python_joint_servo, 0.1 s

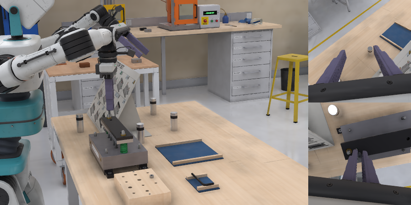R joints 115 35 -100 112 -69 87 -95, 390 -122 181, -1 -1 -100, -19 -98 1, 12. L joints 93 61 -65 114 81 -70 -153, 556 192 321, 67 -37 -64, -48 -88 0, 72. Torso joints 376. Base. Camera 307 -1744 636, 14 95 -27, 99 -16 -3
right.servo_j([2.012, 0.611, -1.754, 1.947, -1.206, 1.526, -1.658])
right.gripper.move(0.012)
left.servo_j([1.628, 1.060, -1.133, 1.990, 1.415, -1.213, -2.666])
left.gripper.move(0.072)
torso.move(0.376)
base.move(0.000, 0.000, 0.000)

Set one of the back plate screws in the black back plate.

right.servo_j([1.980, 0.595, -1.769, 1.955, -1.249, 1.485, -1.647])
right.gripper.move(0.000)
left.servo_j([1.630, 1.059, -1.131, 1.989, 1.417, -1.215, -2.667])
torso.move(0.375)
